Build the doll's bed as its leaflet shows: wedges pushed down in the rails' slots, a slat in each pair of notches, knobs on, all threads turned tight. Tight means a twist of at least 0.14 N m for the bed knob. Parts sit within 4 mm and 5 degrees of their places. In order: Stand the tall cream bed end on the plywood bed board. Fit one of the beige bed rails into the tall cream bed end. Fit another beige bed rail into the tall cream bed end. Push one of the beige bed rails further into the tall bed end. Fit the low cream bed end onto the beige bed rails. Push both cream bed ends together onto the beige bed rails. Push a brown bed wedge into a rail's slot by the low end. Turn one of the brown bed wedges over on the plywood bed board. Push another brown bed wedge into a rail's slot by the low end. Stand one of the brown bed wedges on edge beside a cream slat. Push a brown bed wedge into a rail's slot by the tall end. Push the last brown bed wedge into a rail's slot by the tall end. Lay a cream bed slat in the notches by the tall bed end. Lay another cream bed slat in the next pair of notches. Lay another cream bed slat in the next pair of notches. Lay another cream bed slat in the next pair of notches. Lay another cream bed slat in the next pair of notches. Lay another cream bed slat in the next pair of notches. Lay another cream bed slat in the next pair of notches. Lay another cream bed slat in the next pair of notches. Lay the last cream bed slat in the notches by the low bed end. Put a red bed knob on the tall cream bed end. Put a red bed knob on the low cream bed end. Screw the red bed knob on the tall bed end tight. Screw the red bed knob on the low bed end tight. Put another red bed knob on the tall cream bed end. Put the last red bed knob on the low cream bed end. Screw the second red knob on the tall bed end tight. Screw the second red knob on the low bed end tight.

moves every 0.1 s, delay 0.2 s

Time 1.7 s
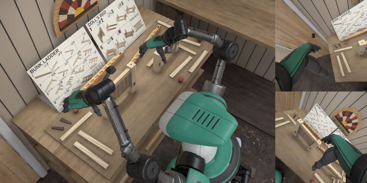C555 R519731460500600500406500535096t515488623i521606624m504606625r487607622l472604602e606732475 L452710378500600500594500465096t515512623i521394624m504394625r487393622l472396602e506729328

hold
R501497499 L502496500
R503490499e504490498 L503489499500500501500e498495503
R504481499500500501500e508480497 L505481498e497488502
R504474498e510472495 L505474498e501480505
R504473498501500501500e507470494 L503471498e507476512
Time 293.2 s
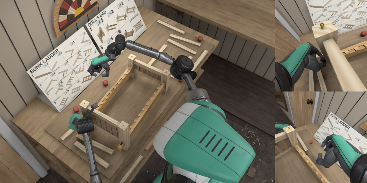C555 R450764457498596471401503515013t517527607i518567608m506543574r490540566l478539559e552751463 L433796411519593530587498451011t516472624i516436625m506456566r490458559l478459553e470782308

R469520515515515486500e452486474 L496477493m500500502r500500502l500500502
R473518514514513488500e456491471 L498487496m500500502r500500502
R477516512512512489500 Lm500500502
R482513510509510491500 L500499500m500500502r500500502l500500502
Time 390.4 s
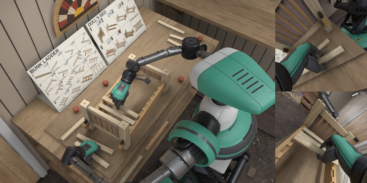C555 R478791430486598485451480415010t515529624i515563625m506545563r490542556l478542551e569752496 L446819375500600500442500418022t515479625i515427625m507456574r490460566l479461560e494755309

R503504499 Lt500494500i500505500
R502503499499499498500t500511497i502488496r499501500l500500499 Lt500494500i500505500
R500503500498499497500 Lt500493500i500506500
R501502502499499497500 Lt500493499i500506500
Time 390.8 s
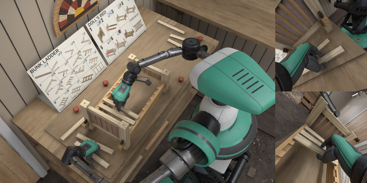C555 R479794430486598485451480415010t515529624i515563625m506545563r490542556l478542551e570753497 L446819375500600500442500418016t515475625i515432626m507456574r490460566l479461560e494755309

R502501504501500498500 Lt500493499i501506500
R501501503504500498500 Lt500495499i500503499
R499501500506500497500 Lt500491498i501507498m500500499r500500499l500500499
R498501499508500496500 Lt501486496i502511496m500500497r500500497l500500497
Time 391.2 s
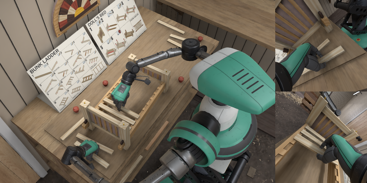C555 R479795431490598484451481415010t515530624i515564625m506545563r489543556l478542551e570754496 L446818375500600500442500418011t515472625i515437626m507456574r490460566l479461560e494755309

R498501499509500495500 Lt501485496i502513496
Lt501485496i502514496m500500497r500500497l501500497
R499500500502500499500 Li502513496m500500497r500500497l501499497
R500500500 Lm500500497
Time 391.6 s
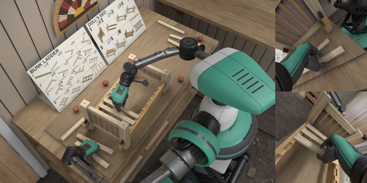C555 R479795431496600495450494414010t515530624i515564625m506545563r489543556l478542551e566750493 L446819375500600500442500418009t515471625i515437626m507456571r490460563l479461557e494755309

Lm500500497r500500497l500500498
Lm500500497r500500497l500500498
hold
Lt502485496m500500497r500499498l500499498
